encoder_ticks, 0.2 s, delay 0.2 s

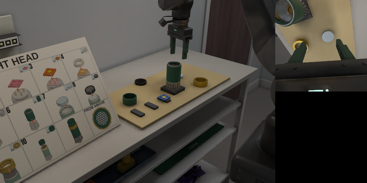R joints 21 50 64 0 66 87, 600 -279 139, -1 1 -100, 95 -32 -1, 70. Torso joints 460. Base. Camera -35 760 560, 57 -69 -45, -77 -64 0
2290,2614,2780,2051,2803,3041,70,460,0,0,2048

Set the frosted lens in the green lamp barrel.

2315,2713,2743,2046,2735,2869,70,460,0,0,2048
